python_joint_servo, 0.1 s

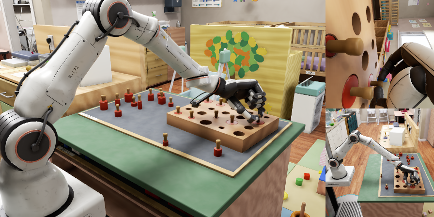R joints 7 38 91 -113 39 55, 804 -260 78, 7 -77 -63, 99 -1 13, 5, tips 24 47 154, 26 82 157, 9 64 89, -15 61 80, -31 59 72. Torso joints 446. Base. Camera -171 -627 494, 70 62 -35, 65 -76 -3
arm.servo_j([0.125, 0.665, 1.583, -1.975, 0.678, 0.966])
arm.gripper.move(0.005)
arm.move_thumb(0.024, 0.047, 0.154)
arm.move_index(0.026, 0.082, 0.157)
arm.move_middle(0.009, 0.064, 0.089)
arm.move_ring(-0.015, 0.061, 0.080)
arm.move_little(-0.031, 0.059, 0.072)
torso.move(0.446)
base.move(0.000, 0.000, 0.000)

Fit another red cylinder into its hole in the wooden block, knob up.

arm.servo_j([0.126, 0.646, 1.587, -1.952, 0.673, 0.941])
arm.gripper.move(0.014)
arm.move_thumb(0.024, 0.039, 0.154)
arm.move_index(0.025, 0.092, 0.157)
arm.move_middle(0.009, 0.062, 0.095)
arm.move_ring(-0.015, 0.058, 0.084)
arm.move_little(-0.030, 0.057, 0.076)
